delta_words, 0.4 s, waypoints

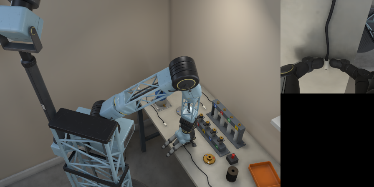R 163 1519 1074, -8 99 10, -91 -3 -41, 12, tips 0 -20 157, 30 124 157, 0 15 160, -30 124 157. Base. Camera 1523, -5 70 72, 100 7 0

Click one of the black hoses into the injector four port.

R left 2 up 4 tipnear 1 close 12t500506497i500498502m500488494r500498502 B501500499
